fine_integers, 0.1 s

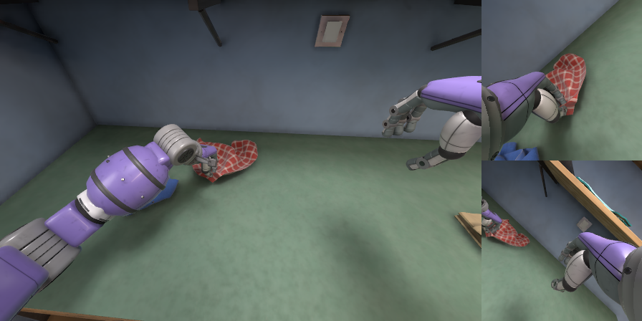R 438 -200 320, 32 0 -95, 91 26 31, 44, tips 15 17 124, 21 76 125, 4 76 126, -13 77 122. L 592 168 50, 2 -1 -100, -99 13 -2, 0, tips 16 -45 121, 21 -59 124, 4 -60 124, -13 -57 121. Base. Head 8 42. Camera 177 12 494, 74 10 -67, 14 -99 0
43836,-19963,32026,17404,22777,2928,4399,1483,1722,12445,2132,7595,12539,408,7647,12553,-1264,7651,12177,59196,16813,4971,-20686,23476,-278,0,1633,-4478,12074,2129,-5866,12420,447,-6049,12419,-1255,-5717,12142,0,0,0,1384,7308

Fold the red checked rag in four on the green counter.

43828,-19962,32008,17406,22777,2924,4394,1494,1736,12447,2128,7595,12539,412,7627,12548,-1261,7666,12178,59001,16838,6051,-20697,23483,-262,0,1693,-5195,11772,2048,-5252,12169,459,-5788,12320,-1256,-5705,12141,-14,3,2,1383,7306
